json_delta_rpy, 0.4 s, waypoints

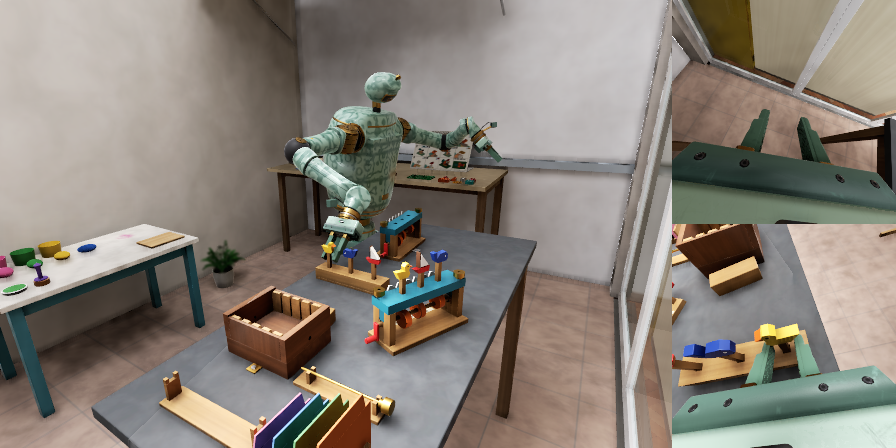R 375 -727 68, 0 -72 -69, -100 0 0, 28. L 574 324 221, 69 11 -71, 18 -98 2, 40. Base. Camera 1010 -1554 503, -57 77 -31, 81 58 -4

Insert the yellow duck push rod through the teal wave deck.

{"right": {"position": {"x": 0.4, "y": -0.4, "z": 0.0}, "rotation": {"roll": 0.0, "pitch": -0.1, "yaw": 0.0}, "grip": 0.00}, "left": {"position": {"x": -0.1, "y": 0.2, "z": 0.0}}, "base": {"forward": -0.1, "left": 0.1, "turn_left": 0.0}}
